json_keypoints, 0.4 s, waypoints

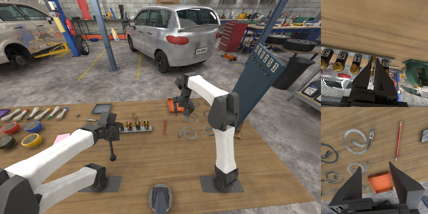R 404 -140 131, 5 4 -100, -1 100 4, 75. L 280 264 54, 59 4 -81, -8 100 -1, 11. Camera -77 0 651, 73 0 -68, 0 -100 0
{"right": {"points": [397.5, -144.8, 250.6, 404.2, -187.5, 129.0, 403.1, -92.6, 132.8]}, "left": {"points": [209.5, 259.1, 151.3, 278.6, 279.8, 54.1, 281.0, 248.5, 54.3]}}

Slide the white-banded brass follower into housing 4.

{"right": {"points": [397.7, -144.8, 250.6, 404.1, -187.7, 129.0, 403.2, -92.7, 132.7]}, "left": {"points": [219.6, 260.3, 154.3, 287.2, 275.9, 55.8, 288.8, 254.6, 55.8]}}
